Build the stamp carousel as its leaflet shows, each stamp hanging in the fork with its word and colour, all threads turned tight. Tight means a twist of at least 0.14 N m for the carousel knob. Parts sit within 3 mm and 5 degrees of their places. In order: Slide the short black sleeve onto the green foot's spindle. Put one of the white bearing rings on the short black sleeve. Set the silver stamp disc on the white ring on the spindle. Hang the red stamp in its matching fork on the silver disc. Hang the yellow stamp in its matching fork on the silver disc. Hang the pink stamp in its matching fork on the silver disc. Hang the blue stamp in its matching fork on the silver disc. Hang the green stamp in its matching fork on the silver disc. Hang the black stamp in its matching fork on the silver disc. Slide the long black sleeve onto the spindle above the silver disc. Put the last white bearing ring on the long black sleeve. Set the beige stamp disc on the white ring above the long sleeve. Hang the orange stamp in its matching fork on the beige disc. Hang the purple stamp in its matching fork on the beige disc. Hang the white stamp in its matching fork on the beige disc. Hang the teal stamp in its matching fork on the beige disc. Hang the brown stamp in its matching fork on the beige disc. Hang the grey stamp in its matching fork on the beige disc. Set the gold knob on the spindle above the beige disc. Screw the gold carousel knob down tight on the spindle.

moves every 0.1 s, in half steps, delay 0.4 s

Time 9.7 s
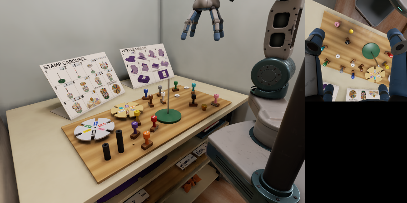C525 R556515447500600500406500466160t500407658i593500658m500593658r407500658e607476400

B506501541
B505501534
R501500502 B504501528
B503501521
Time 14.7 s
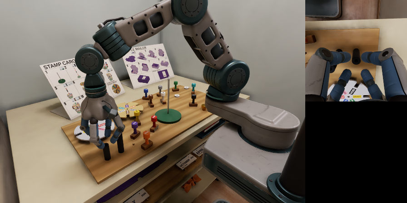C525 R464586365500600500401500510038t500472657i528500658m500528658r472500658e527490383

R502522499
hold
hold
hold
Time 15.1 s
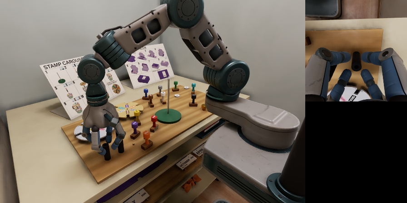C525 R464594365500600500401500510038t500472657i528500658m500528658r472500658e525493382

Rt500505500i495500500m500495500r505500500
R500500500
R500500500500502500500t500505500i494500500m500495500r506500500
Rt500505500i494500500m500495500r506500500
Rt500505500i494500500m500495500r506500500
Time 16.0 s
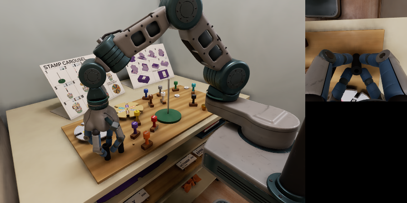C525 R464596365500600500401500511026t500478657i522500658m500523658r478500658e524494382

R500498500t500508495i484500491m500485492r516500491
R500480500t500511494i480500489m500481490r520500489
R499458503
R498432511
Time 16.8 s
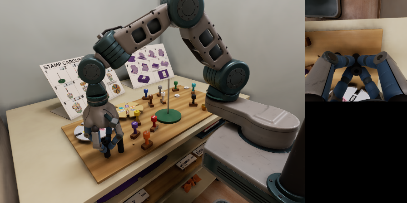C525 R464592365500600500401500511016t500483656i517500658m500518657r483500657e525492382

R562430582
R571438583
R575442583
R577444583
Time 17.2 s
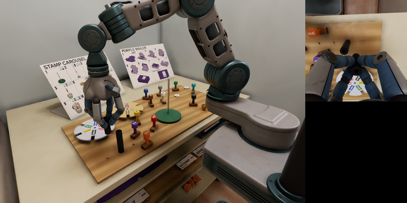C525 R466572375499600500401499511016t500483656i517500658m500518657r483500657e535485388

R577444583
R577444583
R577444583
R577444583
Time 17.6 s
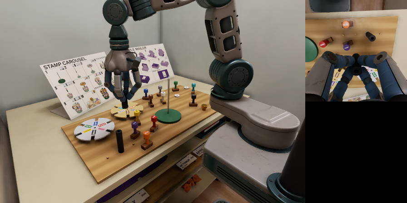C525 R481557392499600500401499511016t500483656i517500658m500518657r483500657e553479397

R577446583
R578454584
R578466584
R567496573499500498500
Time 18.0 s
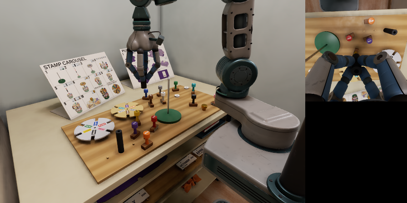C525 R498545410499600500401499511016t500483656i517500657m500518657r483500657e570477401

R550526554
R526540531
R508538510e507502508
R500522500
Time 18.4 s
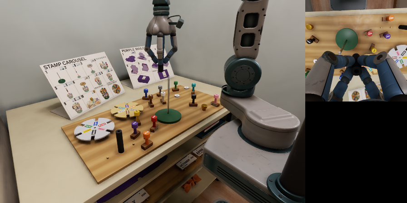C525 R515535428499600500401499511016t500483656i517500657m500518657r483500657e583476403

hold
R500500500
hold
R500502500
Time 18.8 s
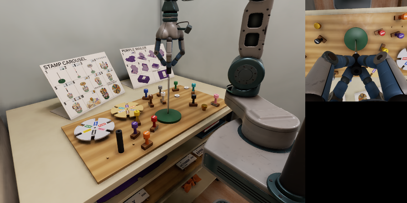C525 R522541435500600499401500511016t500483656i517500657m500518657r483500657e587476404

R501506497
R501510497501500502500
R502512499
R502512499
R500508500
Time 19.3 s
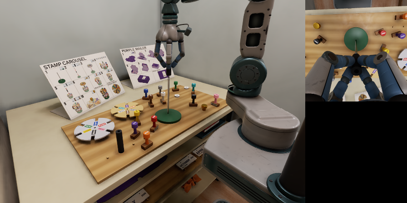C525 R522543435500600500401500511016t500483656i517500657m500518657r483500657e587476404

hold
hold
R500514500t500508497i483501491m500485493r517501491
R500528500t500505498i486501493m500488495r514501493
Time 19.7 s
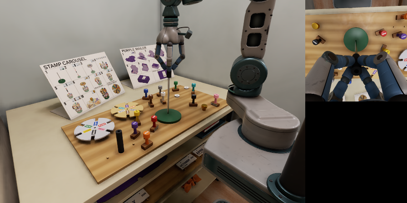C525 R523545435499600500401499511016t500483656i517500657m500518657r483500657e588476404

R500540500506500504500t500504498i488501494m500490495r512501494
R501546497512500509500t500503499i490501495m500492496r510501495
R502550495521500516500t500502499i491501496m500493497r509501496
R505554496527500522500i492501496r508501496
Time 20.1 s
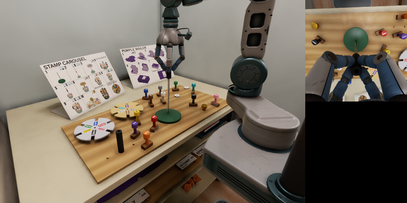C525 R522547435499600500401499511016t500483656i518500658m500518657r483500657e588476404

R505554496530500525500i492501496m500494497r508501496
R505552496530500525500t500501499i493501497r508501496
R503554497530500525500t500501500i494501498m500494498r508501497
R503556497530500523500i495501498r508501496
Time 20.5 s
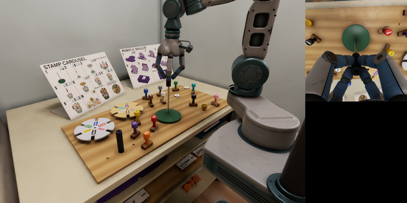C525 R522555435495600506401494511017t500482657i518500658m500519657r482500658e592476403

R504554499523500517500i495501498r508501496
R502550499515500512500t500501500i496501498m500494497r508501496
R502556499i496501499r508501496
R501564502i496501499r508501496
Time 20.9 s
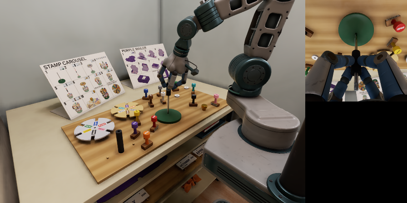C525 R523568434475592530404472507018t500482656i517500657m500520658r481500658e602477402

R501560502500500500500i496501499m499494497r508501496
R501548502e462514488
R501536502
R501524502
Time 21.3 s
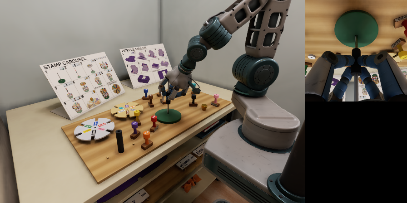C525 R523580434467585541407463503019t500482657i517500657m500520658r480500658e596476403

R499514503500500500500i496501499m499493497r508501497
Ri496501499m499493497r508501497
Ri496501499m499493497r508501497
Ri496501499m499493497r508501496
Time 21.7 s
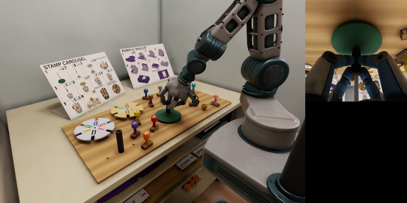C525 R523590434467585541407463502019t500482657i518500657m500521658r480500658e587478401

Ri497501499m499495498r506501497
Rt500501500i499500500m500498499r502500499
Rt500499500i501500500m500501500r499500500
Rt500497500i503500500m500503500r497500500e505506496
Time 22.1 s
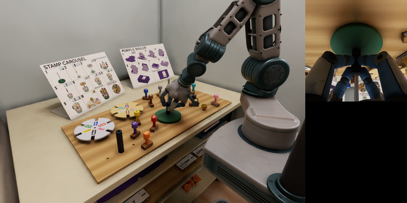C525 R523592434467585541407463502019t500482657i518500657m500520658r481500659e585479401

Rt500494500i505500500m500505500r495500500
Rt500488500i511500500m500509499r490500499
R499498498t500491500i511500499m500507499r492500499e509502495
R507480489t500495500i506500500m500504499r495500499e532498488
R520458478m500501500
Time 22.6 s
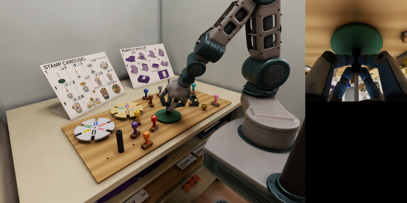C525 R523592434467585541407463502022t500481657i520500658m500522658r479500659e586479400

R528432466
R532416460r501500500
R536420465498502501500
R535438479498504501500
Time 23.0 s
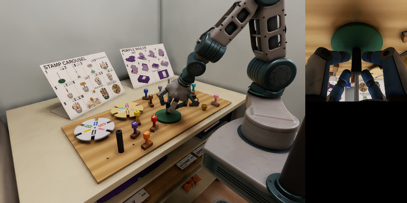C525 R524590434467585541407463502041t500470657i530500657m500530657r470500658e589480399

R532456499493506498500
R534468522485510495500
R534482558479520495500
R532496588475528494500
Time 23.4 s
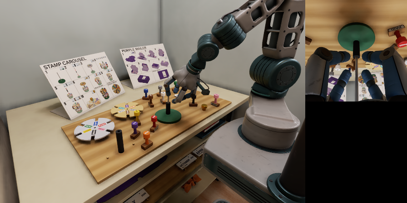C525 R530574426467585541407462503041t500470657i530500658m500530658r470500658e608476398

R523512609473530495500
R512524615475530496500
R503532612478528493500
R498532599478524491500
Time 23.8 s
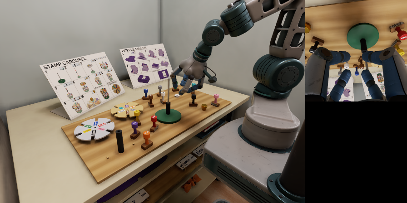C525 R538567431472589536407465514041t500470657i530500658m500530658r471500658e618476397

R498522569476518487500
R500514547477512483500
R497518556479516484500
R495528580484522487500
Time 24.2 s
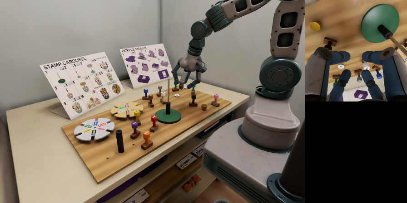C525 R542572454482596522412474540041t500470657i530500658m500530658r471500658e606477402

R495538598488524491500
R496540599493526494500
R497544597497526497500
R497546586502524499500
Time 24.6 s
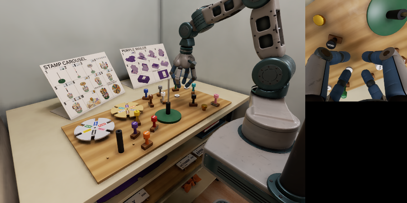C525 R542576467495600506416492554041t500470657i530500658m500530658r471500658e592482417

R500546558503516501500
R500540528503508501500
R499524509
hold
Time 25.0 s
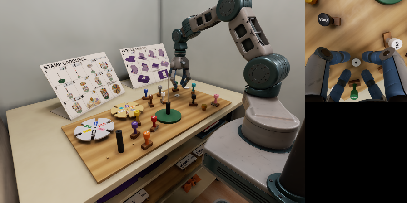C525 R541585488500600499428501569041t500470657i530500658m500530658r471500658e580492435

hold
hold
R497522499e501514504
R497542499
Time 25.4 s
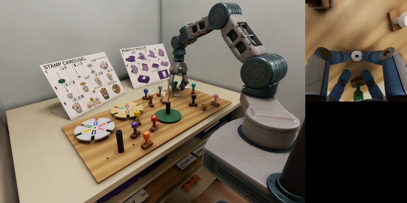C525 R541593496500600499433501575041t500470657i530500658m500530658r471500658e577498442

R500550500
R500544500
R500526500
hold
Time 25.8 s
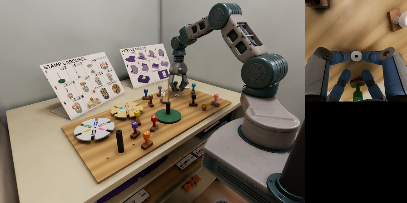C525 R541595496500600500433500574041t500470657i530500658m500530658r471500658e577498442

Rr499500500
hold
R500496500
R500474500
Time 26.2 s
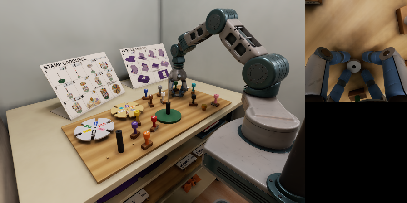C525 R541603496500600500433500575041t500470657i530500658m500530658r471500657e576502445

R497450499
R492434490
R486432486
R500454500
R518482519
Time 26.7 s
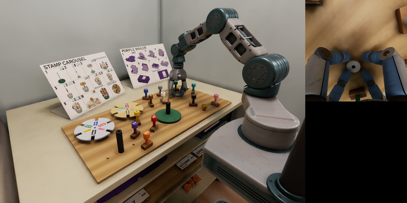C525 R541601496500600500433500574041t500470657i530500658m500530658r471500657e576501444

R520514520
R510534509
R503528501
hold
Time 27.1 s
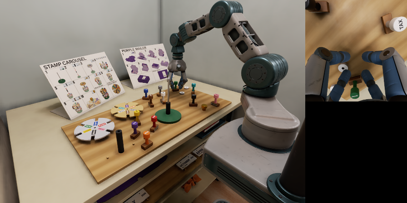C525 R540589495500600500433500574041t500470657i530500658m500530658r471500657e577496440

hold
hold
R501482502500498500500
R505462507500492500500
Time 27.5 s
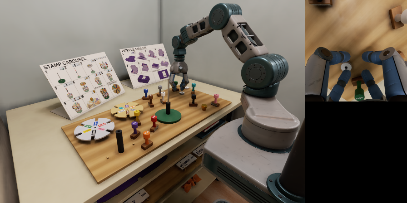C525 R542593498500600500433500574041t500470657i530500658m500530658r471500657e578498442

R516456520500474500500
R528468535500456500500
R534498541500450500500
R533526537500454500500
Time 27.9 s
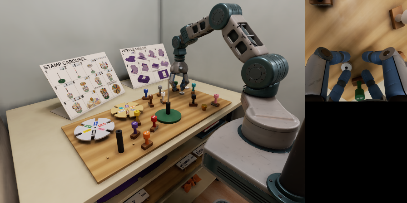C525 R543592498500600500433500574041t500470657i530500658m500530658r471500657e578497442

R519540523500472500500
R507538508502488499500
R501524502
hold
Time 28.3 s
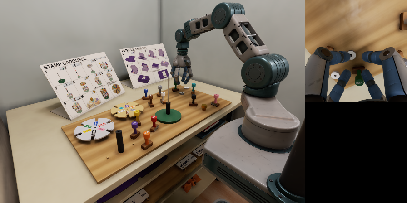C525 R548586504500600500415500553041t500470657i530500658m500530658r471500657e581498444

hold
hold
R499520498e501514504
R497542499
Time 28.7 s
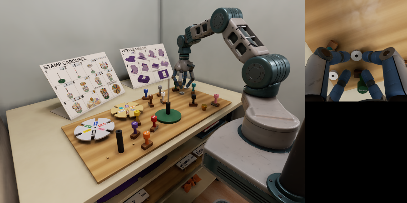C525 R550593507500600500409500541041t500470657i530500658m500530658r471500657e581501447

R499550498
R499544498
R499526498
hold
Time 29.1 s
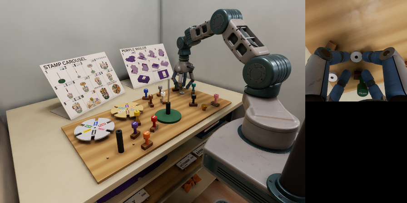C525 R550596507500600500409500541041t500470657i530500658m500530658r471500657e581503447

hold
hold
Rt500505500i495500500m500494500r504500500
hold
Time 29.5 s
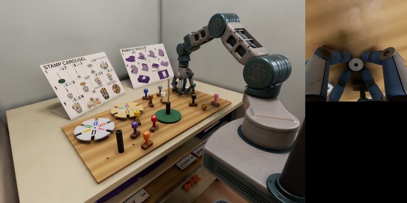C525 R550604507500600500409500541041t500470657i530500658m500530658r471500657e580506449

Rt500505500i495500500m500494500r504500500
Rt500505500i495500500m500494500r504500500
Rt500505500i495500500m500494500r504500500
Rt500505500i495500500m500494500r504500500
Rt500499500i495500500m500499499r505500500
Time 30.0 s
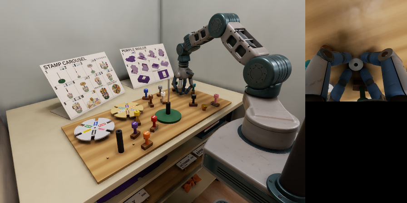C525 R550604507500600500409500541032t500474657i526500658m500525658r474500657e580506449

Rt500499500i499500500r505500500
Rt500506498i493500497m500490496r506500498
Rt500508497i491500495m500488495r507500496
Rr507500496
Rm500492497
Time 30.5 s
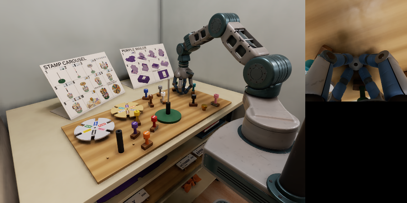C525 R550603507500600501409500541025t500477658i521500658m500522658r478500658e580506449

Rt500503499i496500498m500495498
Rt500503499i495500498m500494497r504500498
Rt500504499i494500498m500492497r505500498
R500492500t500504498i493500497m500491496r506500497
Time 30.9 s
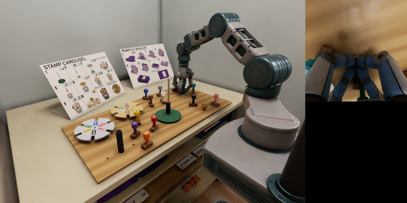C525 R550603507500600501409500541013t500482656i516500655m500515655r483500656e580506449

R499472496t500505498i492500496m500490495r507500496
R493444481t500506497i491500495m500490494r508500495
R484422455i490500495m500488494r509500495
R474414435t500507496i489500494m500487493r510500495
R469416422t500508496i488500493m500486492r512500494
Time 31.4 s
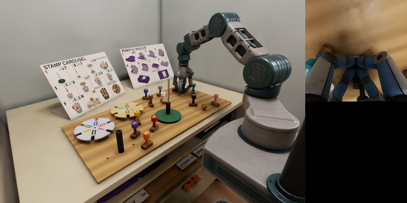C525 R550602507500600500409500541011t500484656i514500655m500514656r484500655e580506449

R469420415t500509495i487500492m500485491r513500493
R468422412t500510495i485500492m500484491r514500492
R467424410i484500491m500483490r515500492
R465426411t500511494i483500490m500482489r516500491
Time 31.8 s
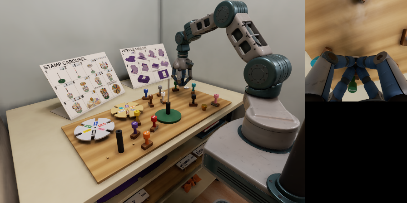C525 R546585496500600501409499541011t500484656i514500655m500514656r484500655e582496440

R466426412t500512493i482500489m500481488r517500490
R466424412i481500488m500480487r518500489
R465426411t500513493i480500488m500479487r519500489
R466428408t500514492i479500487m500478486r520500488
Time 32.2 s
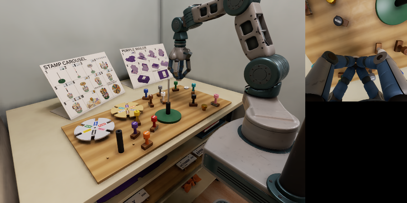C525 R539568478500600501409499541011t500484656i514500655m500514655r484500655e584485426

R464434407t500515492i478500486m500477485r521500487
R462444403t500515491i477500485m500476484r522500486
R465470411t500516490i476500484m500475483r523500485
R472506429
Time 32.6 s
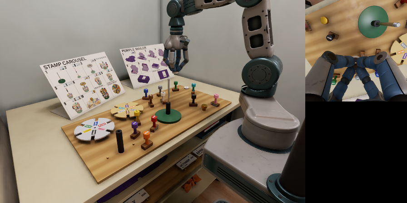C525 R531552459500600501409499541011t500484656i514500655m500514655r484500655e587480414

R482530456
R491538480
R498528494
R503512501498500501500
